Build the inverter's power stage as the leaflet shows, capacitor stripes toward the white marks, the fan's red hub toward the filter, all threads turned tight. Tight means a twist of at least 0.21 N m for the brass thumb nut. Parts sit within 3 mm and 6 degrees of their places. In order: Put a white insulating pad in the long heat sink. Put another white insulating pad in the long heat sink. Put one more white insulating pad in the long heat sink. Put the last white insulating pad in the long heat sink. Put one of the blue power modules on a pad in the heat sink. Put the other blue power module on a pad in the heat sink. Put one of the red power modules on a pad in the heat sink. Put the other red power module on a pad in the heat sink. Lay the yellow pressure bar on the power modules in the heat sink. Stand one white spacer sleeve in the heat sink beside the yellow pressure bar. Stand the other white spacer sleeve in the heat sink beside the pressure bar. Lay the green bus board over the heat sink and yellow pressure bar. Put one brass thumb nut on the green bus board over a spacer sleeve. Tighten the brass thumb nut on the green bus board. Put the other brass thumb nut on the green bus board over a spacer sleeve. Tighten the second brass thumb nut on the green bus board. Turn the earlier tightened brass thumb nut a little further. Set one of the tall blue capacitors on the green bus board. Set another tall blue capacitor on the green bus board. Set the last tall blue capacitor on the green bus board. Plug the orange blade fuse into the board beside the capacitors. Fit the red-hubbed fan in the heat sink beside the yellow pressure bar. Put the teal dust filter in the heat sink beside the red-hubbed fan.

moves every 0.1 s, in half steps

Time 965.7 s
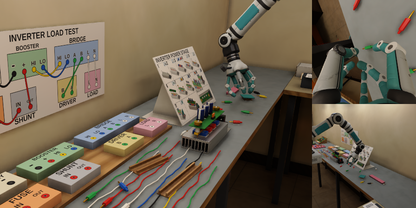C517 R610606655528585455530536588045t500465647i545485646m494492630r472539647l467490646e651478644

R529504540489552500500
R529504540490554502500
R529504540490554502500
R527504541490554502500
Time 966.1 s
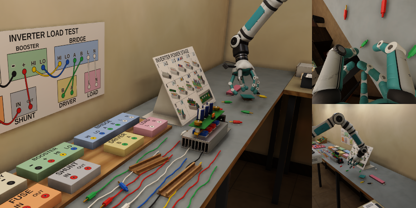C517 R615607664507581442562543566045t500465647i545485646m494492630r472539647l467490646e659478654

R527504541491552504500
R527504541491552506500
R529504540491554506500
R529504540491554506500
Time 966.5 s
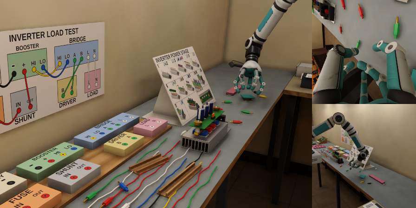C517 R619608672483577438579548538045t500465647i545485646m494492630r472539647l467490646e668478663

R527504541492554507500
R528504543495554509500
R528506545495554509500
R528508545495552509500
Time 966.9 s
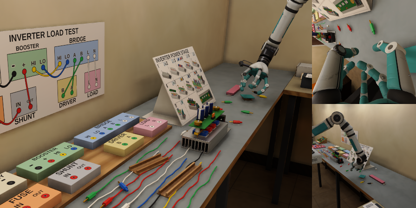C517 R625609683452571449584555497045t500465647i545485646m494492630r472539647l467490646e678476669

R526508545495552510500
R526508545497554510500
R528510549497554510500
R527514552500554511500
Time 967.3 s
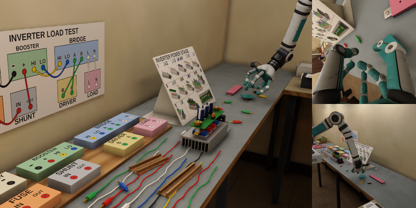C517 R629611694430566471571560463045t500465647i545485646m494492630r472539647l467490646e687477673

R526516554500552511500
R523514549501544508500
R519512538502532506500
R512506519501518504500
